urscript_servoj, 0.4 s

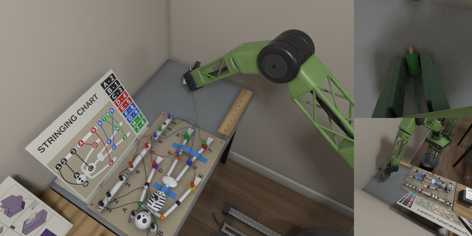R joints -7 58 81 -80 31 114, 1130 10 6, 55 -44 -71, -62 -78 0, 21. Torso joints 548. Base. Camera 400 695 979, 47 -38 -80, -62 -78 0
servoj([-0.1232, 1.0099, 1.4207, -1.3897, 0.5372, 1.9872])
rq_move(203)
set_torso([0.548])
set_base([0.000, 0.000, 0.0000])

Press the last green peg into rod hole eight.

set_base([0.000, 0.000, -0.0003])
